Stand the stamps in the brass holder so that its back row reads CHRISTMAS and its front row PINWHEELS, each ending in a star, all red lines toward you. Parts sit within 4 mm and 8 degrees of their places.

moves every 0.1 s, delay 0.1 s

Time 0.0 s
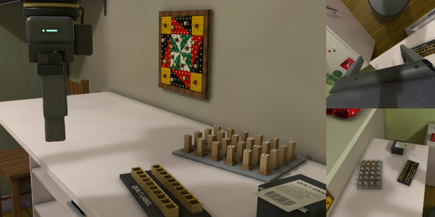C512 R469530367500600500478500598110e395445398

hold
R500497500
R500491500e500492500
R499484500e500483500
R499477500e500478500
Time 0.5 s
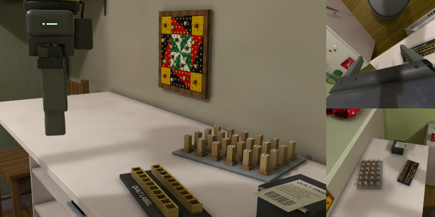C512 R469526367500600500478500598110e395441398

R499474500e499478501
R500474500e499478500
R500477500e500478500
R500479500e500479500
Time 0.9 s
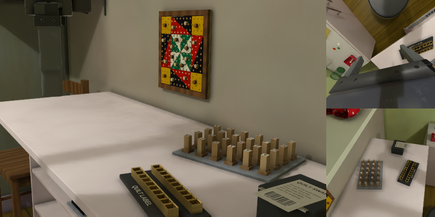C512 R469515367500600500478500598110e394432398

R500481500e500480500
R500480500e500480500
R499481500e501479500
R499487500e502481499
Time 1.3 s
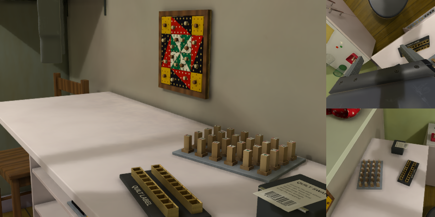C512 R469506367500600500478500598110e394423398

hold
R500499500
hold
hold
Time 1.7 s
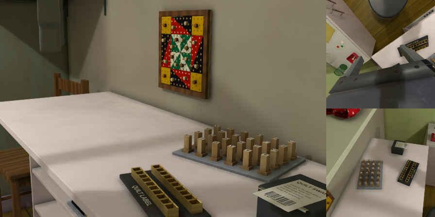C512 R469506367500600500478500598110e395420398

hold
B501500501
B508498507
B520496517
B533494529
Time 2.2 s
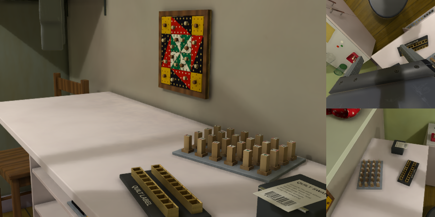C512 R471505369500600500477500597110e399420399

B545492539
B553491545
B560490551
B562490553
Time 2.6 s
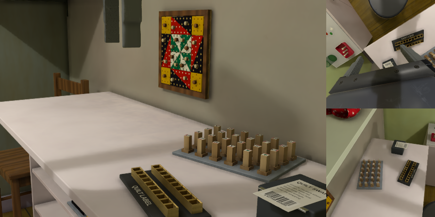C512 R495506384500600500466500594110e421420406

B561490554
B556491550
B550491544
B542492536
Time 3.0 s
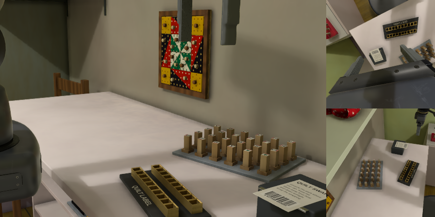C512 R522506408500600500451500587110e445420417

B530494526
B517497515
hold
hold
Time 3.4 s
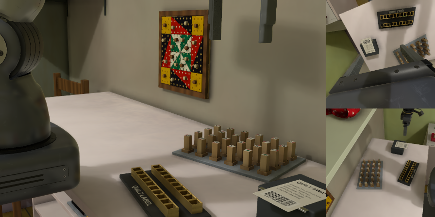C512 R533506419500600500446500584110e453420422

hold
hold
hold
hold
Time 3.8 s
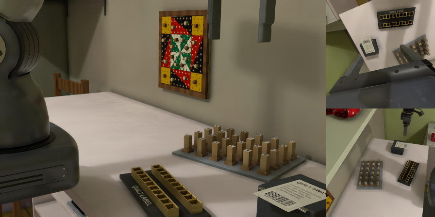C512 R533506419500600500446500584110e453420422

hold
R501505504500502500460
R502511511500505500460
R505521521500509500460
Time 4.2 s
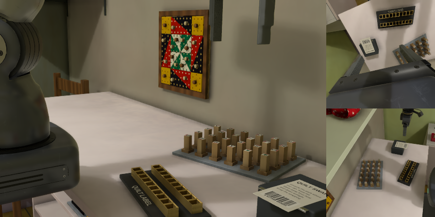C512 R533508421500600500449500586098e454421422

R507530531500513500460
R510539543500518500460
R512545551500521500460
R513550556500522499461
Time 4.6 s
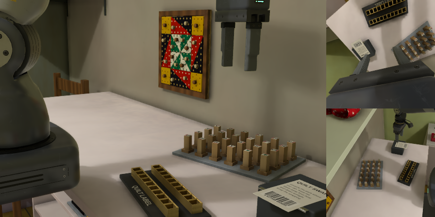C512 R538527441499600499476500597057e465424428

R514552559501522499500
R514551559501522499500
R514548559501523500500
R514542560501523500500
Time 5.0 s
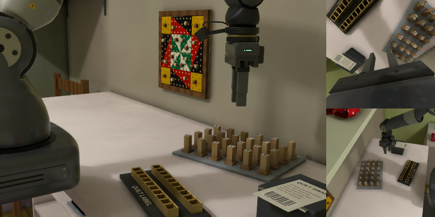C512 R544548467499600500509500600032e481435441

R515535560501523499500
R515525561501523499500
R515514560501523499500
R514506557500522499500
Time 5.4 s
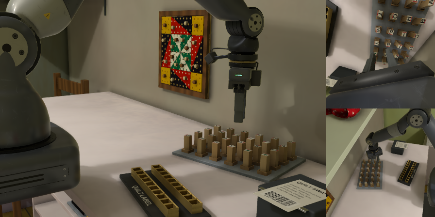C512 R550558490500600500538500592032e491449457

R513501553500521499500
R511499546501520500500
R509498536501516500500
R506499523501511499500
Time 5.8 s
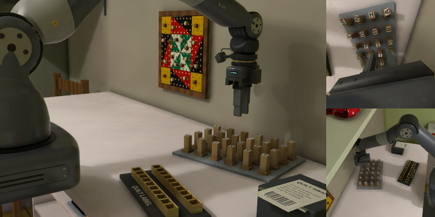C512 R555558511500600499564501577032e494460467

R503499514501507499500
R501499506
R500499501
hold
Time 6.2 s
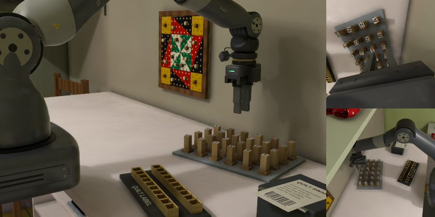C512 R556558514500600500567500574032e494463469

R500499499500500500500
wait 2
R499499499
hold
R501505499500501500500
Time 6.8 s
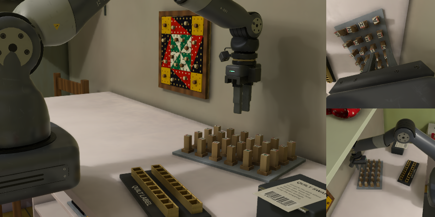C512 R556558514500600500567500574032e494463469

R505517500500503500500
R507526501501504501500
R506531501501504501500
R504529500
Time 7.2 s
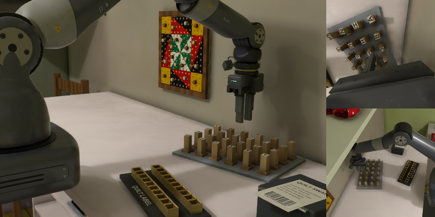C512 R558568515499600500571500570032e498470471

R501525499500501499500
R500518499
R499513499
R500507499500500500468
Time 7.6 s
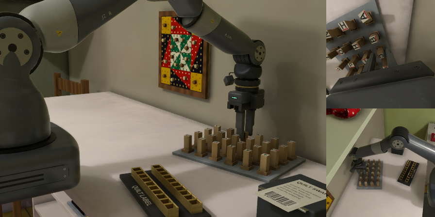C512 R559577515500600500572500570032e500475472

hold
hold
hold
hold
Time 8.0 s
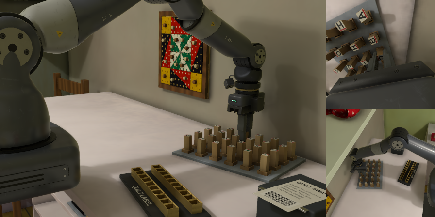C512 R559578514500600500572500570015e500476473

hold
R499499499500498500500
R499498499500495500500
R499495500500495500500
R499490500501497500500
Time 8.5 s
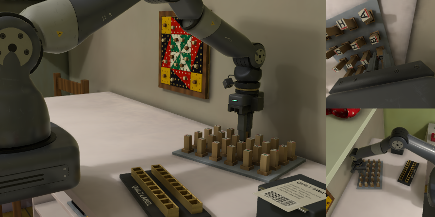C512 R559577515500600500568500574015e500476472

R500483499
R500475498500500500500
R498470497
R494471495500501500500
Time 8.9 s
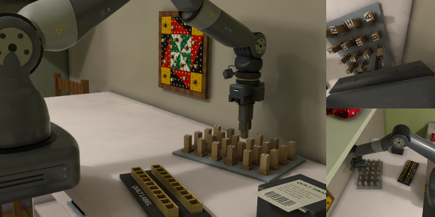C512 R558566514500600501568500574015e498470471

R488478489500503500500
R481487482500505500500
R473494475500506500500
R465497469500507500500
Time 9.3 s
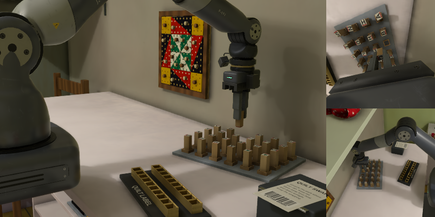C512 R551562507500600501572499569015e492457466

R460499464500508501500
R458499461500509501500
R456499460500509500500
R455499460499509500500
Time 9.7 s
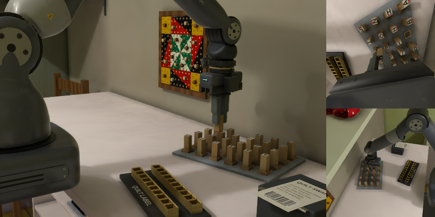C512 R533561492500600501580499560015e483443458

R455500460499509501500
R456500460500509501500
R457499461500509501500
R458499462500508500500
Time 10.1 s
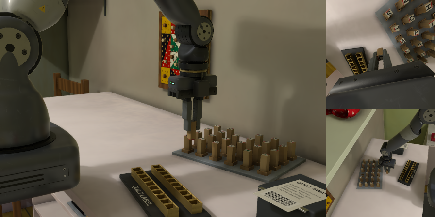C512 R514561475500600501588500548015e474433449

R463500466499508500500
R469500472499507500500
R477500480500505501500
R486499487500503501500
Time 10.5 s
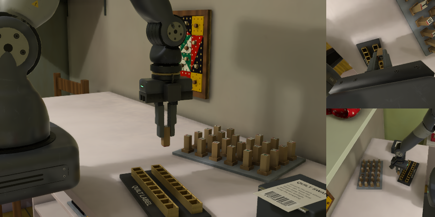C512 R500562462500600501592500538015e467428443

R493499493500502500500
R497500497
hold
hold
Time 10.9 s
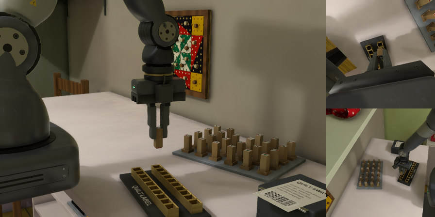C512 R499562461500600501593500537015e466427443

hold
R499512501
R498524502
R498525501
R499519500500500500500
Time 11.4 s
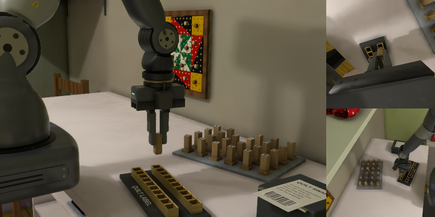C512 R499569462500600501593500537015e473432447

R499513499
R500509500
R500508499
R500508500
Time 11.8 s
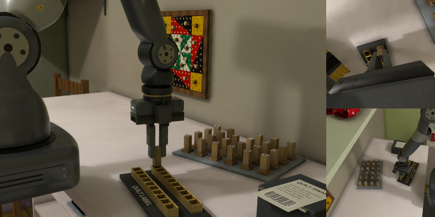C512 R499574462500600501593500537015e477435449

R499509500
R499508500
hold
R500501500
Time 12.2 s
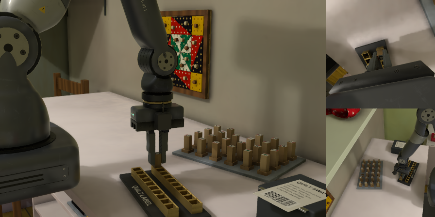C512 R498577462500600500593500537015e480437451

hold
hold
R499500500500500500517
hold
hold
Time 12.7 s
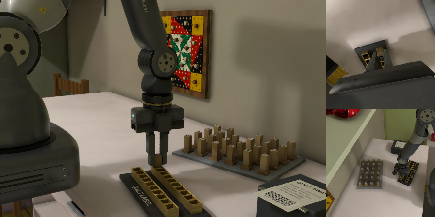C512 R498578462500600500593500537031e480437451

R500499499
hold
hold
R500496499
R500490499
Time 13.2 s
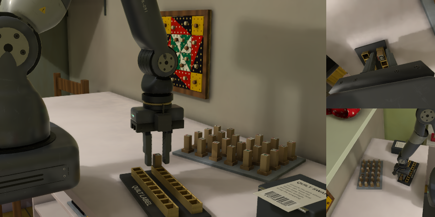C512 R498577462500600500593500537032e479437451

R501484501
R503479504500499500500
R508481510500497500500
R515488517500495500500
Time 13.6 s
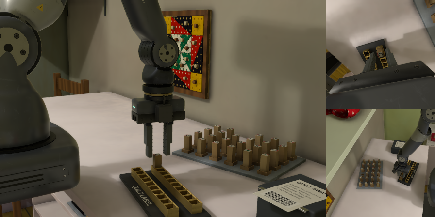C512 R500569464500600500592500539032e473432448

R523495526500493500500
R530498534500491500500
R534500540500490500500
R537500544500489500500
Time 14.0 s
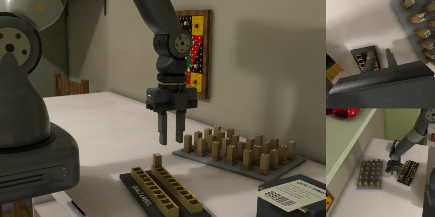C512 R510568476500600500587500549032e477437454

R538500544501489500500
R539500544501490500500
R537501544500490500500
R537501544500489499500
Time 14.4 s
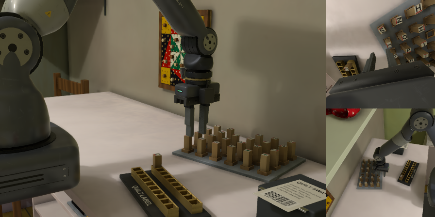C512 R527568495499600500579501562032e484447464

R533500538501490499500
R526499530501492500500
R519499522501494500500
R513500514501496499500
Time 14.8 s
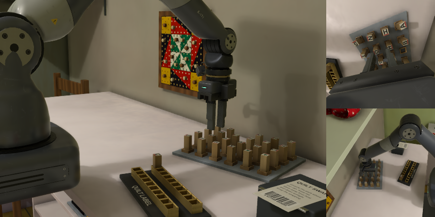C512 R540568511499600500569501572032e489458470

R507499507
R502499502500499500500
R500499500
hold
